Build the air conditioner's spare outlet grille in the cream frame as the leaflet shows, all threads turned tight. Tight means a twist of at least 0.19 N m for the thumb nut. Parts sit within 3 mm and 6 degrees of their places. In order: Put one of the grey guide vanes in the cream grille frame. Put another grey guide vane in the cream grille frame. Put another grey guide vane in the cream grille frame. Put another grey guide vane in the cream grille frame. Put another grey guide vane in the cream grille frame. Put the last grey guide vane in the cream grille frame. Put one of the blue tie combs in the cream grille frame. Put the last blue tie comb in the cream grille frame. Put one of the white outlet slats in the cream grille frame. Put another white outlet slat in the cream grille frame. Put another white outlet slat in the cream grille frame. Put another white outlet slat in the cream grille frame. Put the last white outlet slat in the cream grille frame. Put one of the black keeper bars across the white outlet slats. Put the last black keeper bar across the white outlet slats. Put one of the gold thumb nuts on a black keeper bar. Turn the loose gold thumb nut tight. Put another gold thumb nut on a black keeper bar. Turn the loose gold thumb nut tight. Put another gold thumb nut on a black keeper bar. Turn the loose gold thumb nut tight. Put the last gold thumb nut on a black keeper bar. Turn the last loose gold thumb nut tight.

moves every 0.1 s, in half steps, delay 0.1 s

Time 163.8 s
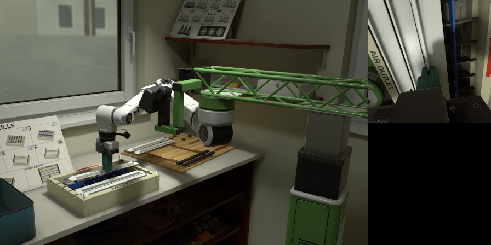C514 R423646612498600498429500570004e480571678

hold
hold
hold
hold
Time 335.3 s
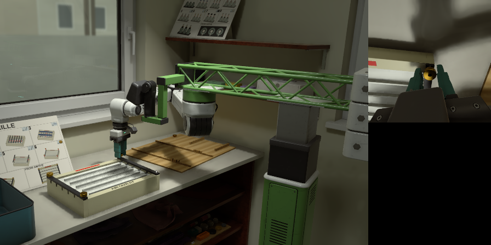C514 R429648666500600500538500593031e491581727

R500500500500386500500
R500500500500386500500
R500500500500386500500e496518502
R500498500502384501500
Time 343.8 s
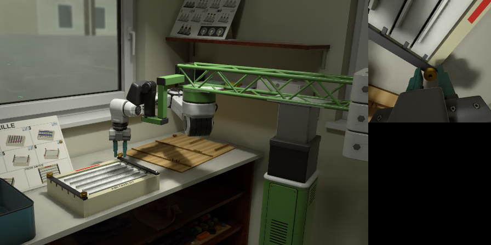C514 R429648666500600500401500487031e490590728

R500500500500386500500e496514499
R500498500500386500500
R500498500500386500500e497508500
R500500500500384500500
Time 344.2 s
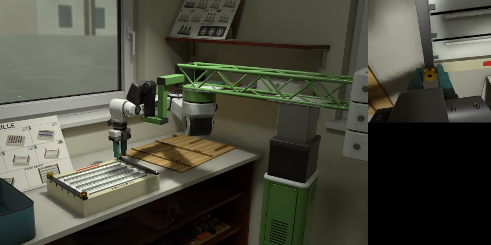C514 R429648666501600500443500418031e489594728

R502500501502384501500
R503502500500386500500
R500498500500386500500
R500498500500406500500e499508502
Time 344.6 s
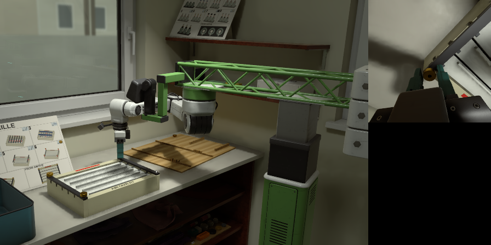C514 R430648666500600500523500403031e489597728

R500500500500450500500
hold
hold
R500500500500500500489
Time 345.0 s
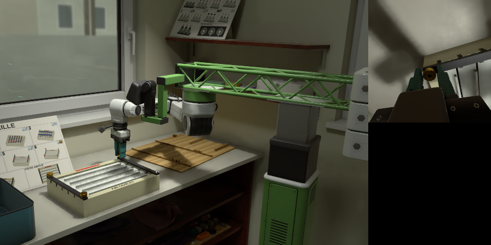C514 R429648666500600501562500421031e489598728

hold
hold
hold
hold
R501498498
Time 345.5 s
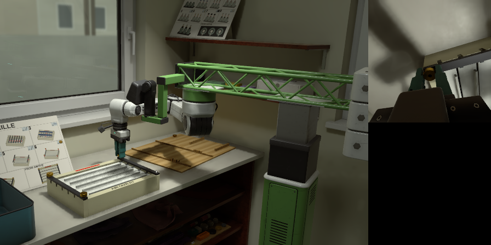C514 R429649667500600501562500421025e489598728

R501498498500522500500
R501498498500564500500e500490500
R501498498500600500500
R501500498500614500500e504484501
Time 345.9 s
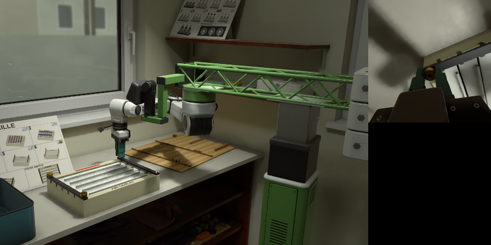C514 R429648667500600501545501411024e489597728

R501500498500616500500
R501500498500616500500
R501500498500616500500
R501500498500616500500e502484501
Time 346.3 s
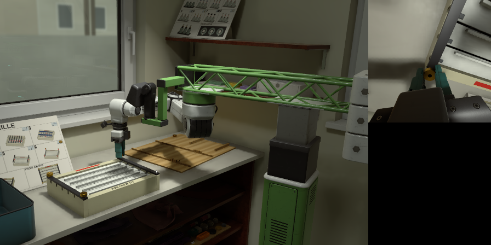C514 R429649667500600500464500407024e489595728

R501500498500616500500
R501500498500616500500e504480501
R501500498500616500500
R501500498500614500500
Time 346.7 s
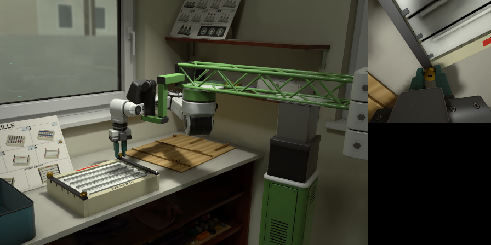C514 R429649667500600500407500464024e490591728

R501500498500614500500
R501500498500614500500e504480501
R501500498500616500500
R501500498500616500500
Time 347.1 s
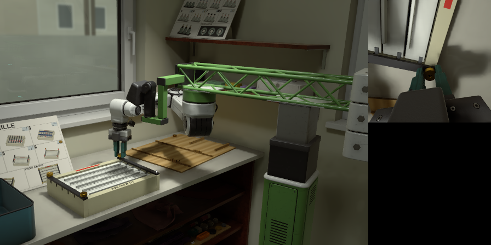C514 R429649667500600500411500545024e490588728

R501500498500614500500
R501500498500614500500e503482500
R501500498500616500500
R501500498500616500500
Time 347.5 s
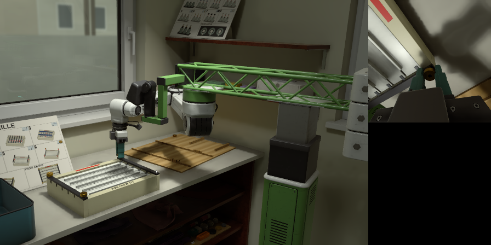C514 R429649667500600500474500596024e490585727

R501500498499614502500e502482497
R501500498499614502500
R501500498498614499500
R501500498498616499500e500482497
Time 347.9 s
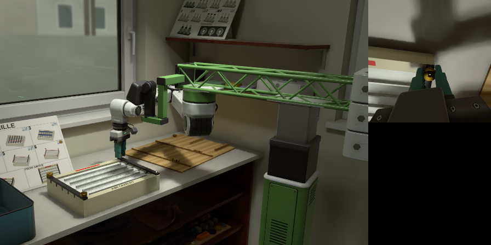C514 R429649667499600501554500584024e490582727

R501500498500616500500
R501500498500614500500e501478496
R501500498500594500500
R501500498500550500500
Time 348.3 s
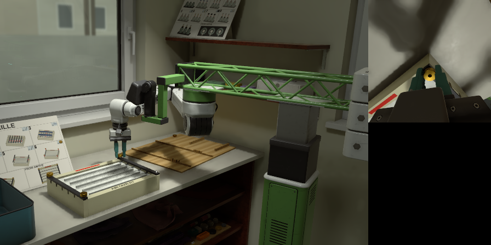C514 R429649667500600501599500516024e490578726

hold
hold
R501500498500500500510
R501500498500500500507
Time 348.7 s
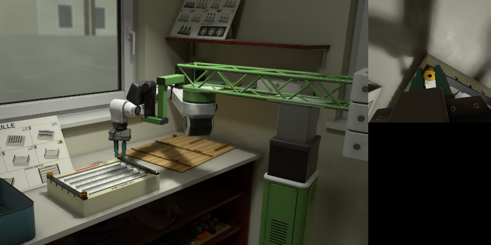C514 R429649667500600501600500494024e490577726

hold
hold
hold
hold
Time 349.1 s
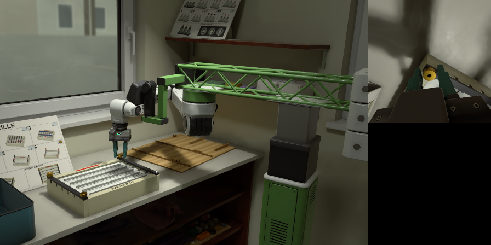C514 R429649666500600501600500494034e490577725

R500498500500494500500
R500498500500458500500
R500498500500414500500e502512504
R500500500500390500500
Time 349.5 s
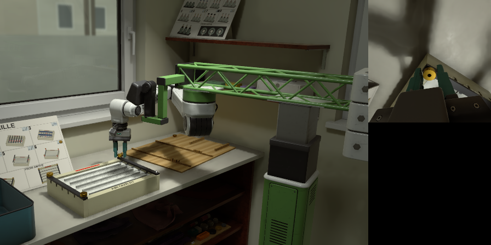C514 R429649666500600500600500506031e490577726

R500500500500386500500
R500500500500386500500e502514504
R500500500500386500500
R500500500500386500500
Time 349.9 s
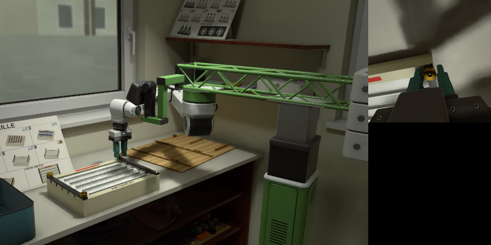C514 R429649666500600500565500576031e490581727

R500500500500386500500
R500498500500384500500e499512502
R501500498500384500500
R501500498500386500500
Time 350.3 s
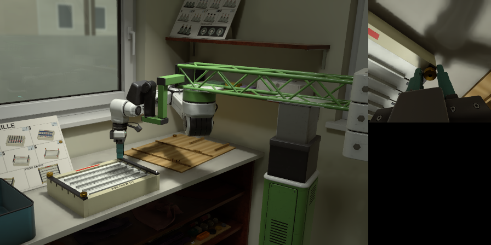C514 R429649666499600500487500599031e490585727

R500500500500386500500e497514500
R500498500500386500500
R500498500500386500500
R500500500500384500500e497512500
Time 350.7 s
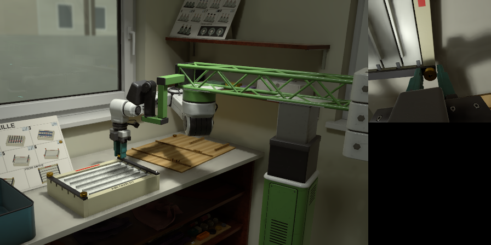C514 R429649666500600499418500557031e490588728

R500500500502384501500
R500500500502386501500
R501500498500386500500
R500500500500386500500e496514499
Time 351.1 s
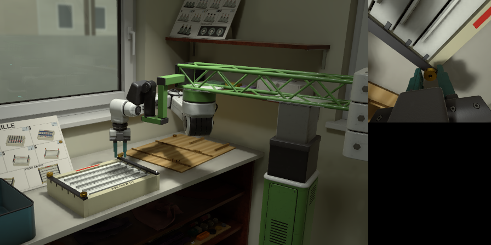C514 R429649666500600500403500477031e490591728

R500498500500386500500
R500498500500384500500
R500502500500384500500e502510501
R502500501500386500500
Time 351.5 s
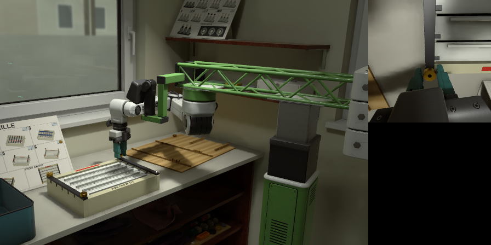C514 R429649666501600500452500412031e489595728

R502498501500386500500
R500498500500386500500e497512500
R498500499500390500500
R500500500500426500500
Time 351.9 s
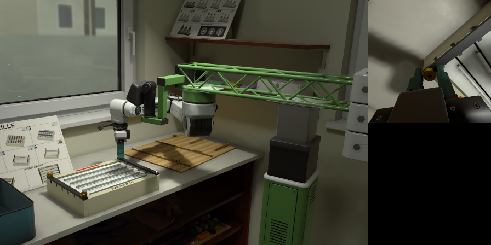C514 R429649667500600500532500405031e489597728

hold
hold
R500498500500500500489
hold
hold
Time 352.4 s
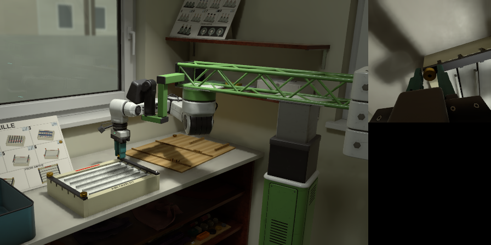C514 R429649667500600500561500421031e489598728

hold
R501500498
R501500498
R501500498500504500500
R501500498500542500500
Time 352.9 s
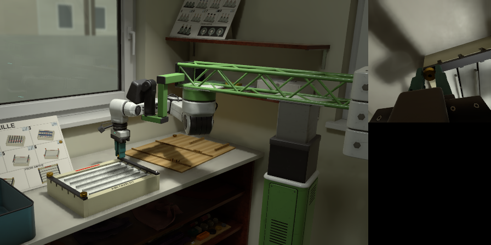C514 R429649667500600500561500421024e489598728

R501500498500586500500
R501500498500610500500
R501500498500614500500e504480501
R501500498500616500500
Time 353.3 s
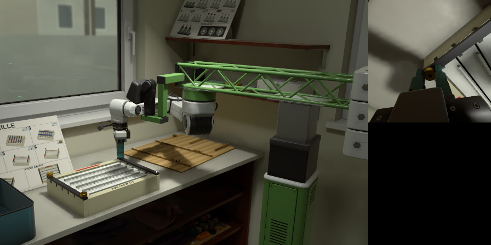C514 R429649667500600500515500401024e489598728

R501500498500616500500
R501500498500616500500e502484501
R501500498500616500500
R501500498500614500500e504482501
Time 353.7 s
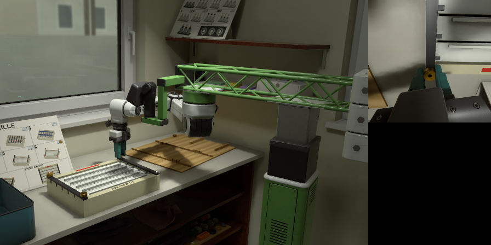C514 R429649667500600500437500423024e489594728

R501500498500614500500
R501500498500616500500
R500500500498616499500
R500500500498614499500e504480501
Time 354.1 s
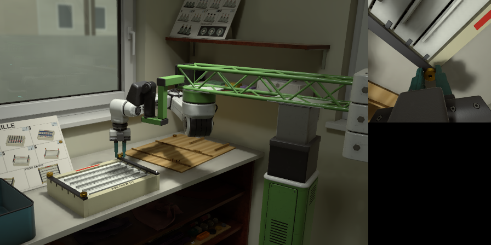C514 R429649666500600500400500495024e490591728

R502500501500614500500
R503500500500616500500
R503500500500616500500
R503500500498614499500e500484497
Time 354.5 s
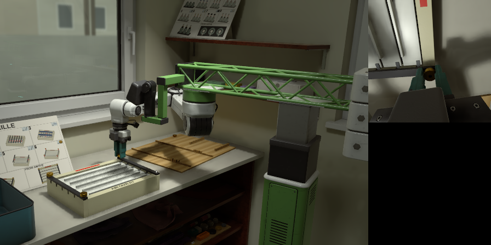C514 R429649666499600500429500571024e490588728

R503500500500614497500
R503500500500614497500
R503500500500614500500e501480496
R503500500500616500500
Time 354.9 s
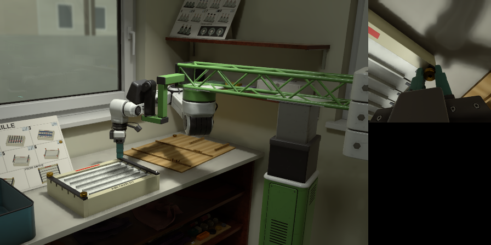C514 R429649667500600500505500600024e490585727

R504500498500616500500
R502500497498614499500e500482497
R502500497498614499500
R502500497498614499500
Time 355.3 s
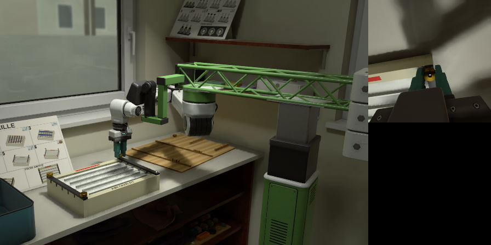C514 R429649667499600501577500563024e490581727

R501500498500610500500e501480496
R501500498500574500500
hold
hold
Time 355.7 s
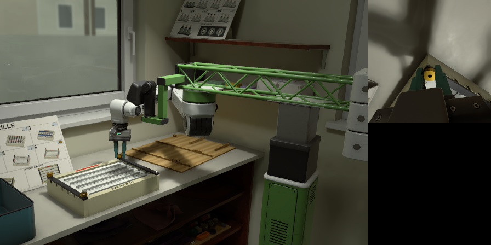C514 R429649667500600501600500496024e490577726

hold
R501500498500500500510
R501500498500500500507
hold
hold
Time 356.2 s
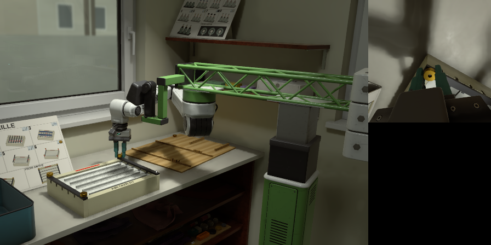C514 R429649667500600501600500494024e490577726

hold
hold
R500498500500478500500
R500500500500434500500
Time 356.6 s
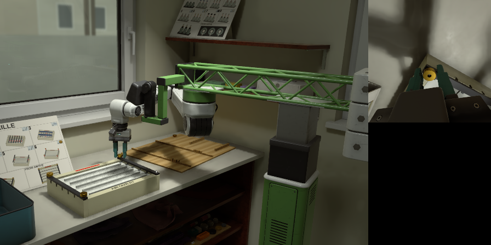C514 R429649666500600501600500494031e490577726

R500500500500400500500
R500500500500388500500e500514503
R500498500500386500500
R501500498500386500500
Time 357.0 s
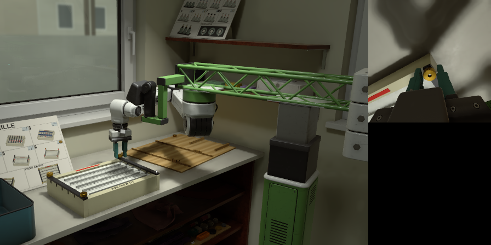C514 R429649666499600500585500553031e490580726

R501500498500386500500
R500500500500386500500e499512502
R500498500501384498500
R500500500500384500500
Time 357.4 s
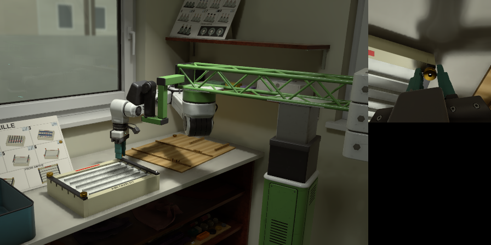C514 R429649666499600500518500598031e491584727

R500500500500386500500
R500500500500386500500e499514502
R500500500500386500500
R500498500500386500500
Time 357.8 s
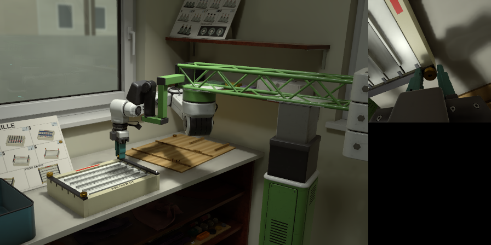C514 R429649666500600499439500579031e490588728

R500498500500384500500e496512499
R501500498500384500500
R501500498502386501500
R500500500502386501500e496512499
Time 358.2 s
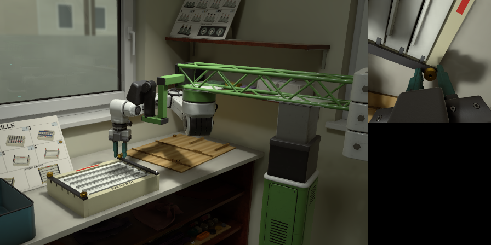C514 R429649666500600499400500508031e490591728

R500500500500386500500
R500500500500386500500
R500500500500384500500e502508501
R500498500500384500500
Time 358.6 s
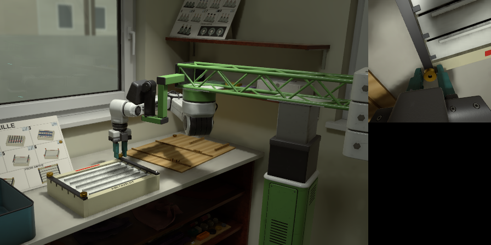C514 R429649666500600500427500432031e489594728

R500498500500386500500
R500498500500386500500e496514499
R500500500500386500500
R500500500500384500500e500510500
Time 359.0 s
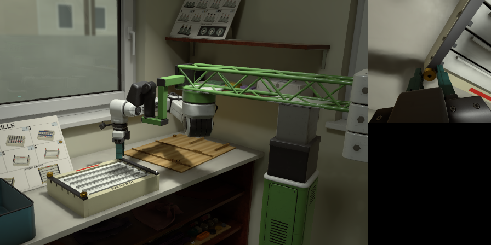C514 R429649666500600500491500400031e489596728

R501502498500406500500
R500498500500450500500
hold
R502500501
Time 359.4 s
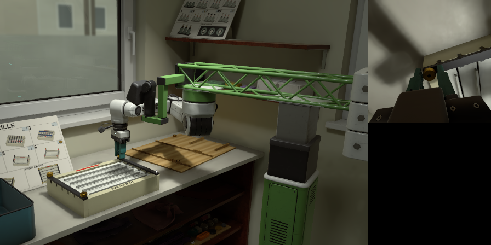C514 R429649666500600500561500421031e489598728

R503500500500500500483
hold
hold
hold
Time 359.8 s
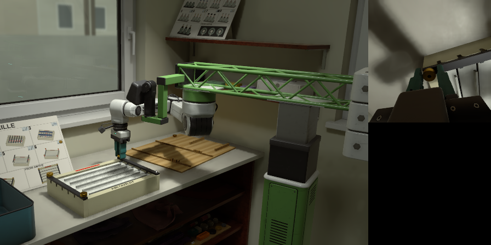C514 R430649666500600500561500421031e489598728

hold
hold
hold
hold
R501500498500542500500
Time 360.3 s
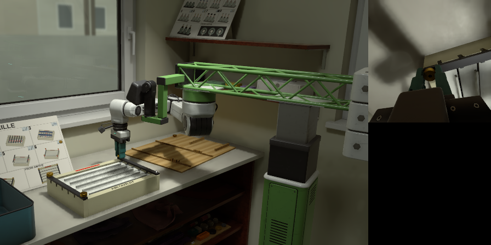C514 R429649667500600500561500421024e489598728

R501500498500586500500e498488499
R501500498500606500500
R501500498500606500500e498486499
R501500498500604500500
